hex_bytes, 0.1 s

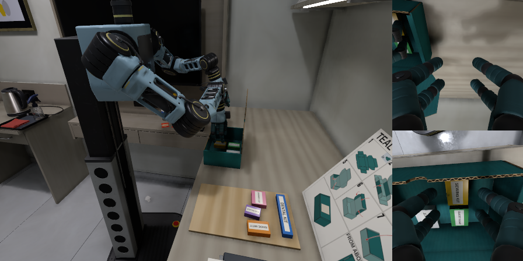R 100 481 862, 10 99 -3, 29 0 96, 55, tips 19 -36 131, 19 36 131, -19 35 131, -19 -35 131. L 136 378 1019, 37 93 -6, 16 0 99, 40, tips 19 28 131, 19 -28 131, -19 -28 131, -19 28 131. Base. Camera 1389, -1 46 89, 100 2 0

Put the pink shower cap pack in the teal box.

7E677077E8067FD8747FF800800800800800800800800800800800800800800800800800800A55800800800800800800800800800800800800800800800
